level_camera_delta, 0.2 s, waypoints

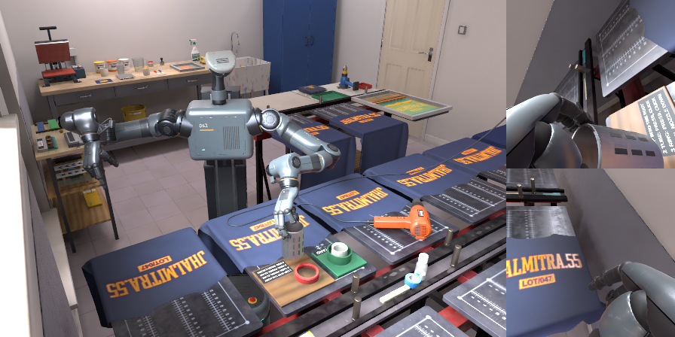R -552 636 1270, 32 92 24, -19 31 -93, 71, tips 17 -13 122, 29 105 124, 6 44 75, -13 40 67. L 114 760 1085, 36 91 -22, 53 0 85, 67, tips 16 -7 124, 27 -89 125, 6 -90 124, -13 -41 58. Base. Camera 937, -1 44 90, 100 2 0

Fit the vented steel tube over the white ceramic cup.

R500500500500500500501t500500500i500500500m500501500r500500500 L541487518500500500485t504454489i498524498m500523495r500499499 B500500500
